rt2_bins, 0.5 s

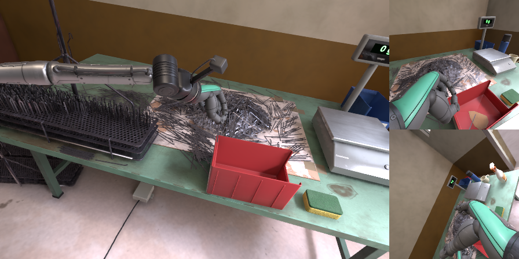R 401 -315 584, 81 59 -6, 54 -78 -31, 96, tips 15 -12 123, 21 106 124, 4 106 125, -13 107 122, -28 104 102. L 594 -131 228, 3 -58 -81, -100 6 -8, 0, tips 18 -38 106, 19 -51 108, 6 -44 69, -10 -41 61, -22 -40 56. Camera 120 -131 537, 79 13 -60, 24 -96 11

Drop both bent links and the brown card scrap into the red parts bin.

0 128 128 128 128 128 128 0 128 128 128 128 128 128 128 128 128 128 128 128 128 128 128 129 54 95 130 125 123 255 128 128 128 128 128 128 128 128 128 128 128 128 128 128 128
